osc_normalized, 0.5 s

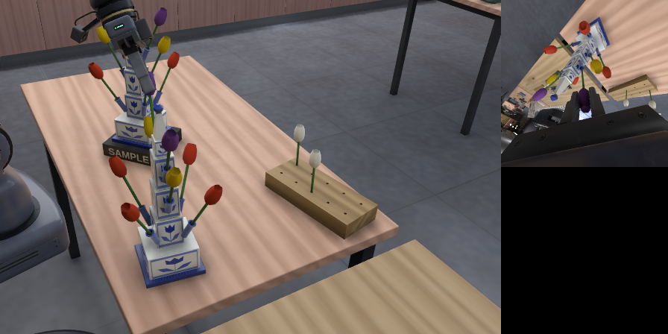R 338 -155 364, 3 -55 -83, 57 70 -44, 20. Base. Camera -129 -887 759, 59 58 -56, 72 -70 3

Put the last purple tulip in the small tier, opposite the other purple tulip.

[-0.016, -0.049, -0.104, 0.000, 0.000, -0.013, 0.66, 0.000, 0.000, 0.000]
